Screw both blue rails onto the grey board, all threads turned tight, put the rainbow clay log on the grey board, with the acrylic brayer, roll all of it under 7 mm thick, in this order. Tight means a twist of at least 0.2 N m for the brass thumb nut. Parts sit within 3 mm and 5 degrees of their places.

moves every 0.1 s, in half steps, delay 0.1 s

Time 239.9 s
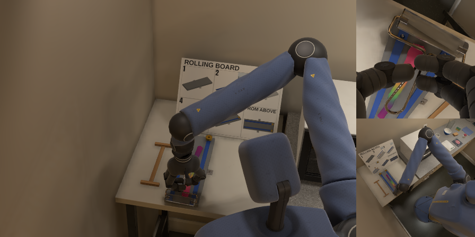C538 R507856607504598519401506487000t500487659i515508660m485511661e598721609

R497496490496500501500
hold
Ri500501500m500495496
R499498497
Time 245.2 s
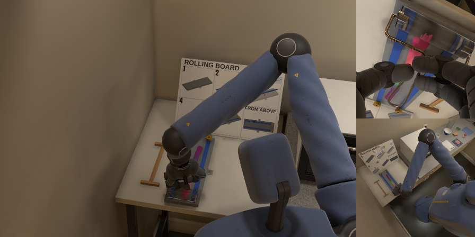C538 R509857613509591540402515489000t500486659i515505655m485510661e583712600

R503484503463500508500
R504472508458500510500
R506460525472500507500t500504498i500499500m500496498
R509456544488498504500e547492500
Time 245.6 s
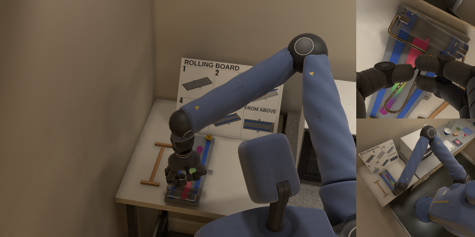C538 R509853614504599516401506487000t500487659i515508659m485511661e602716606

R524470558496488501500e541490498
R540486566498478499500e551498501
R556498561498466499500e561502503
R566500552498458499500
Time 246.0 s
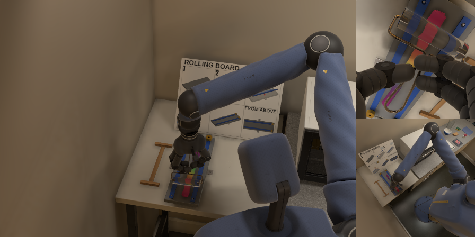C538 R514849625502599513402505479000t500487659i515507659m485511661e609714606

R568496542499454497500
R567496539499452497500
R566498541497452497500e560496492
R567498544497452497500e558496492
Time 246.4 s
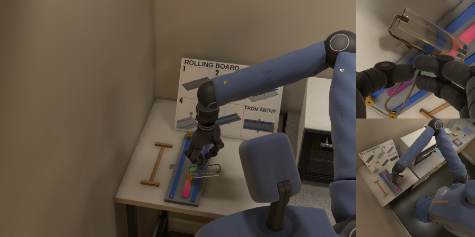C538 R528849635499599512415506448000t500487659i515507659m485511661e624713605

R567496544497452497500e555496490
R568498542497452497500e552498491
R568498542497454497500e555508495
R567498544499452497500e564528504
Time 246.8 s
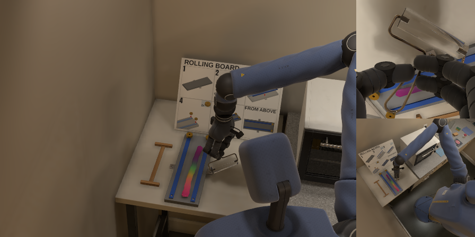C538 R543849645497600508438505422000t500487659i515507659m485511661e636711603

R568498542499452497500e566536507
R568498542497452497500e561540507
R568498542497452497500e551530501
R567498544497452497500e544528501
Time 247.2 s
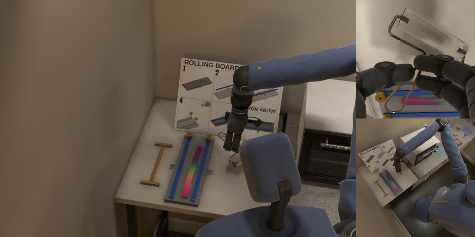C538 R557849654496600505469504405000t500487659i515507659m485511661e649717603

R566498541497452497500e542530502
R562502540497456497500e538538507
R550518531498464495500e522544515
R533534521498476493500e504540518
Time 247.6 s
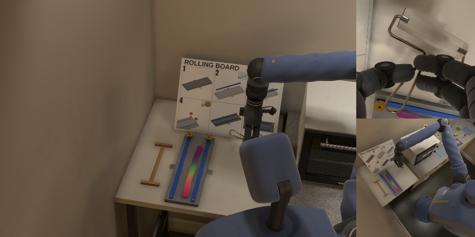C538 R573850664496600501506501400000t500487659i515507659m485511661e660725604

R512542509500488494500e487530519
R501534503500496494500
R497520497
hold
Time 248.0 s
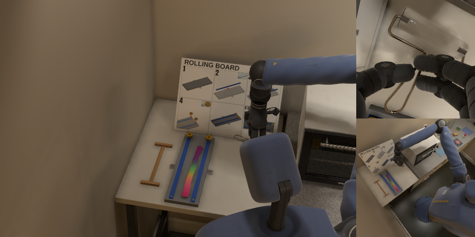C538 R576858666499600500514500401000t500487659i515507659m485511661e658729606

hold
hold
hold
hold
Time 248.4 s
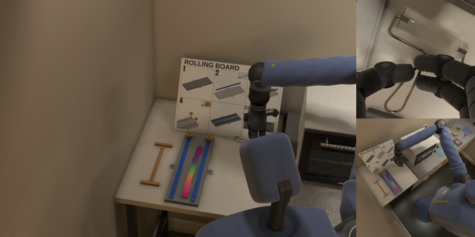C538 R576859666500600500514500401000t500487659i515507659m485511661e658729606

hold
hold
hold
R496506499494496493500
R496518501488492487500
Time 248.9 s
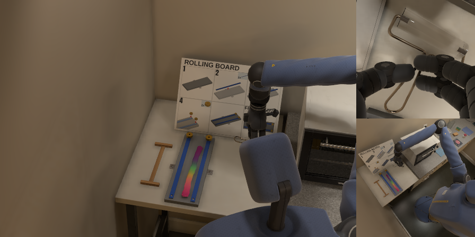C538 R576859666500600499514499401000t500487659i515507659m485511661e658729606

R490528503483490483500
R492528504483490481500
R494522500486494476500
R494514498489496471500
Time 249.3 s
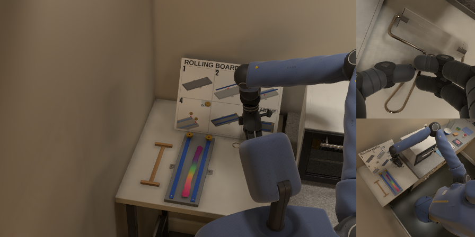C538 R575866667515598487520484403000t500487659i515507659m485511661e637732613

R492510497491498467500
R492508497493500466500e363514514
R492506499496500471500e370508506
R494504498496500477500t500503498i500501500e386500497
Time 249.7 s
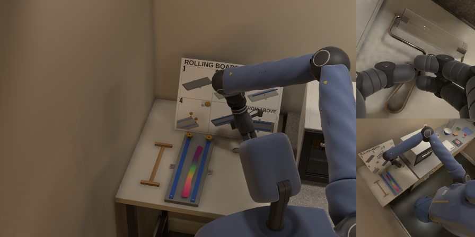C538 R575868667534592482517475405000t500487659i515507659m485511661e618733615

R499500497498500487500t500499499i500505501m500500498
R499498497t500493499i500511501m500507498
Rt500488501i500515501m500510498
R499498497501500498500t500488502m500511500
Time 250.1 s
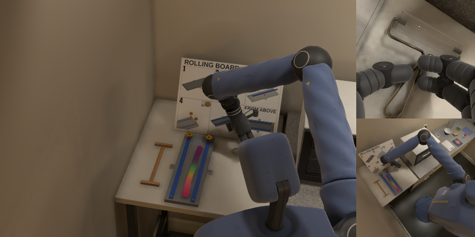C538 R575868667541589481515473405008t500483658i515514659m485514660e605732614

Rt500494500
hold
hold
Ri500501500
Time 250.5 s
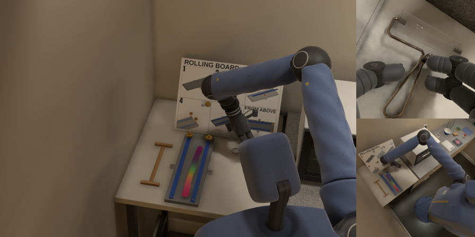C538 R575868667541589481515473405026t500475659i515524660m485523660e604732614

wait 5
R501496498
hold
R501498498
hold
hold
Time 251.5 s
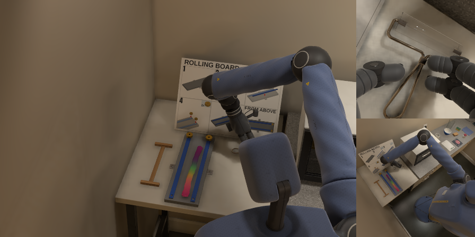C538 R575868667541589481515473405026t500475659i515524660m485523660e604732614

hold
R499474497
R498450495
R489434490500502500500
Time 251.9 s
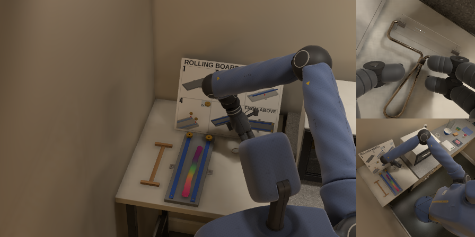C538 R575865667541589481514473405026t500475659i515524660m485523660e604731614

R477434481501506503500e483454477
R452444461502512505500e480450473
R431454443504518508500e494464481
R418462432503520510500e512482491
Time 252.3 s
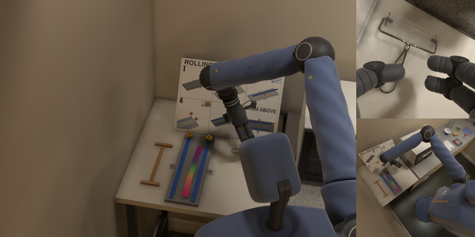C538 R566852660537591480508475403026t500475659i515524660m485523660e603718608

R418466434502522511500e520492499
R421468437502522511500e519496501
R426470441500520511500e511488493
R441476451501516509500e498480489
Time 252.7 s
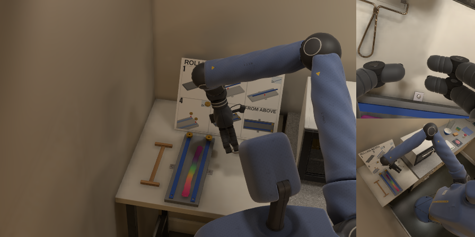C538 R550846647527594478495478403026t500475659i515524660m485523660e607714606

R457482465500512506500e497486490
R479490482
R494496493
hold
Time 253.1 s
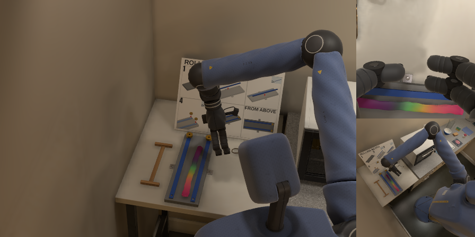C538 R545844642524594476491478403026t500475659i515524660m485523660e607712604

R499498497
hold
Rt500493507i500508507m500508507
Rt500475518i500528518m500528518
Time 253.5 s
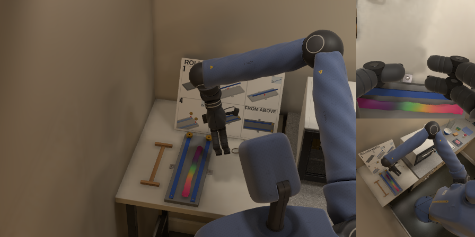C538 R545844642524594476491478403027t500474659i515524660m485524660e607712604

Rt500450520i500551519m500551519
Rt500446510i500555509m500555509
Rt500465501m500537500
Rt500481496i500518497m500518497
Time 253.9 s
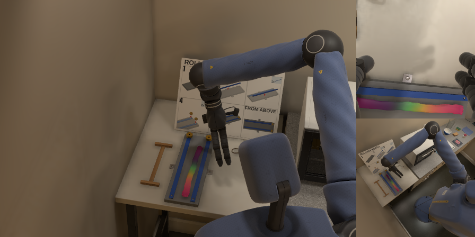C538 R545844642524594476491478403146t500416679i515585680m485585680e607712604

hold
hold
R492498493502502501500t500503500i500496500m500496500
R485498488502504501500t500512500i500488500m500488500
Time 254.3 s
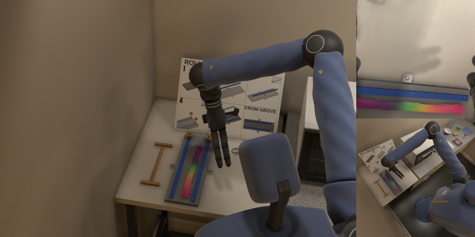C538 R544844642523594476490478403152t500410677i515589678m485589679e607712604

R479498482501506503500t500512500i500489500
R474498478501508504500t500510499i500490499m500490499
R469500474502510505500t500507499i500490499m500490499
R464500470502512505500t500506500i500489500m500489500
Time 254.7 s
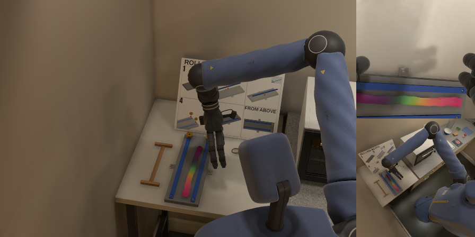C538 R539844638520595476485479403127t500424677i515574678m485574678e609713606

R460500468502512505500t500506500i500488500m500489500
R461500467502512507500t500506500i500488500m500488500
R461502467502512507500t500507500i500488500m500489500
R461500467502514507500t500508500i500488500m500488500
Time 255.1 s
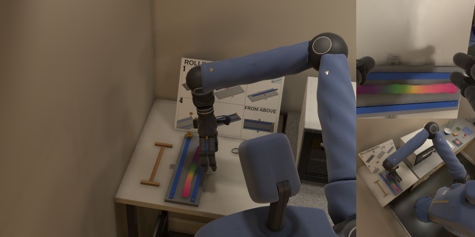C538 R532845632514596477479480404108t500431677i515561678m485561678e612716607

R459500468502514505500t500508500i500488500m500488500
R460500468502512505500t500509500i500488500m500488500
R459502466502512507500t500509500i500488500m500488500e507516509
R461500467502512507500t500509500i500488500m500488500
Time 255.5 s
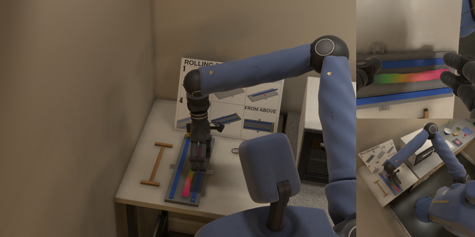C538 R523846625508597477470481407080t500443677i515545678m485545678e614720609

R461500467502514507500t500509500i500488500m500488500
R461500467502514507500t500511500i500488500m500488500
R462502469502512507500t500512500i500488500m500488500
R462500469502510505500t500512500i500488500m500488500
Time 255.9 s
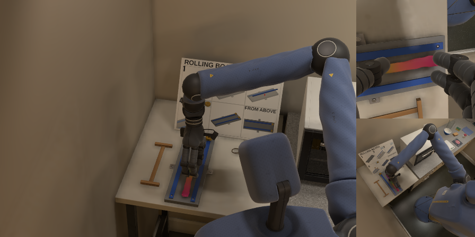C538 R515846619501598479462481410052t500456677i515530678m485530678e615723611

R466504471502510505500t500512500i500495500m500495500
R471508474502510505500t500512500i500495500m500495500
R479512482501508504500t500513500m500497500
R484514486501504503500t500501499
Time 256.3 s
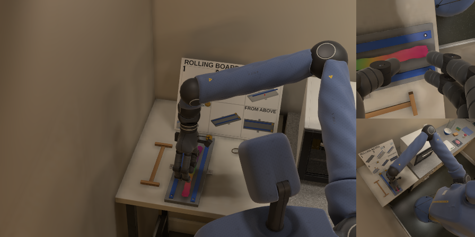C538 R509848614497598480456481412029t500471677i515523678m485523678e615727613

R487514489501502503500t500504499i500495499m500494499
R490516492501502503500t500502500i500499500m500499500
R494518493t500507499i500497499m500497499
R495518496500502500500t500502500i500502500m500502500e496512505
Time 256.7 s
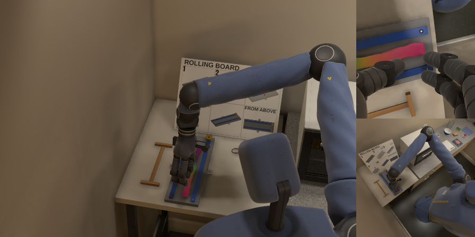C538 R507852613496598481455481413022t500475676i515520678m485520678e614730614

R497518497t500501500i500500499m500500499e494510504
R497516497t500501501i500502501m500502501
R499514497
R499512497
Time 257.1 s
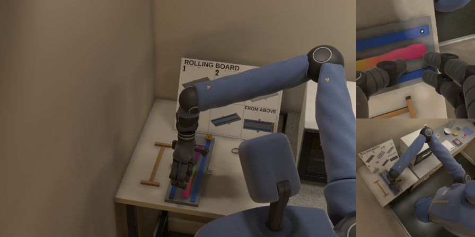C538 R507856612496598481455481413022t500477677i515521678m485521678e613732615

hold
R499500497
hold
hold
R499510497
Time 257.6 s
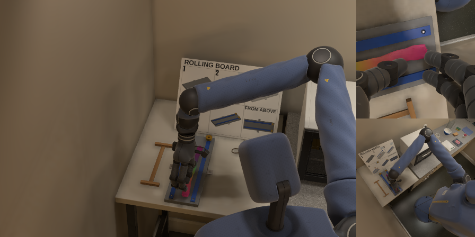C538 R507857612496598481455481413022t500477677i515522678m485521679e613732615

R499520496500498500500
R499522496
R499514497
R499508497
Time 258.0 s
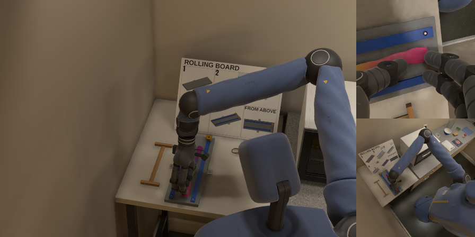C538 R507861612496598480455480413022t500477677i515522678m485521679e613735616

R499504497
R498500495
R497500490
R495500483
